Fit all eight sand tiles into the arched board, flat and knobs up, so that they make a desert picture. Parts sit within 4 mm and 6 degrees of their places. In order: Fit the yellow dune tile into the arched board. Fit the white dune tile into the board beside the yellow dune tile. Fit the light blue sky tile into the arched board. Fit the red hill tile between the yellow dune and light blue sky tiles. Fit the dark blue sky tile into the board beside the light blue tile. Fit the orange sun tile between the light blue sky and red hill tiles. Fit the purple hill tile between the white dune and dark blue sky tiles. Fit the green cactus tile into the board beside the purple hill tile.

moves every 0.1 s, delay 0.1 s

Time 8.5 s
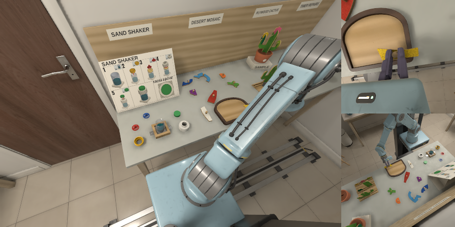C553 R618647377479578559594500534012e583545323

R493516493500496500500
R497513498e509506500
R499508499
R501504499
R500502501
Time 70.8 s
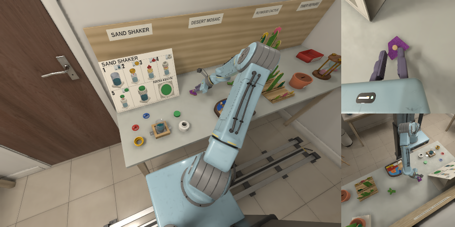C553 R542654421436573522533500594025e571562349

R493510502
R493512502
R494510502
R496507501
R498504500
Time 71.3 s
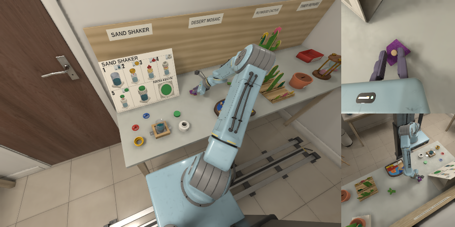C553 R539658422436573522533500594025e571565352

R499503500
R500501500
hold
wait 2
R500500500500500500485
hold
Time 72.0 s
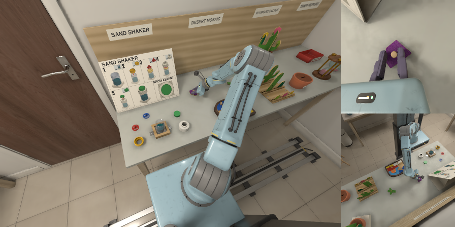C553 R539660422435573522533500594025e571566353

hold
hold
R500500500500500500497
hold
R500500500500500500497
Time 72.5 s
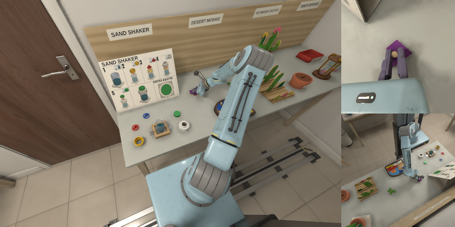C553 R539660422435573522533500595012e571566353

hold
hold
R500493500
R500485500500501500500
R500484500500506500500
R501486501500511499500
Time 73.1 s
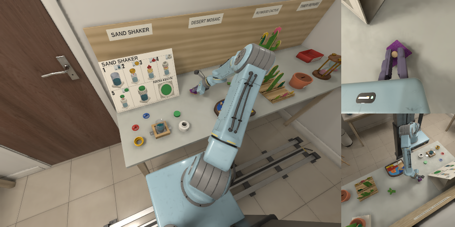C553 R539657422436573523533500594012e570564352

R503486499500515499500
R505485497499517499500
R508488494497518499500
R509491492496518498500
R509493490495518498500
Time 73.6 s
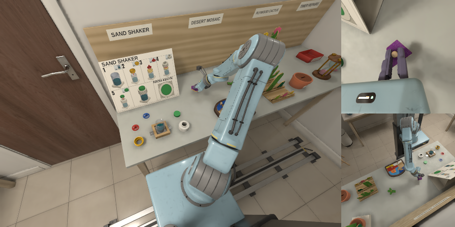C553 R541649421445575538558501581012e567554344

R509495489493518498500
R510498488492518499500
R509498488493517499500
R510499489494517499500
R510499488495518499500
